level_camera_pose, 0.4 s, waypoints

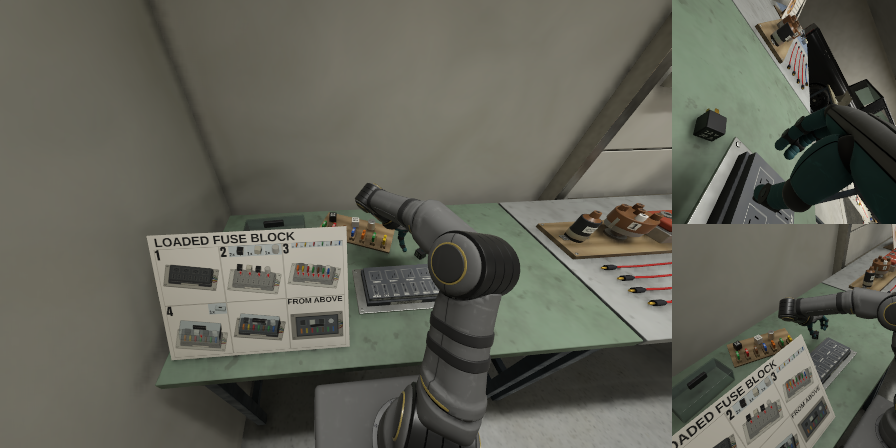R 232 491 459, 21 96 -18, 98 -22 -3, 39, tips 13 13 105, 18 65 105, 3 65 105. Base. Camera 591, 0 66 76, 100 0 0
R558623365521596482598478497039t500500500i500500500m500500500 B500500500

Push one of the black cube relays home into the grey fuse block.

R563625369533594507587473460039
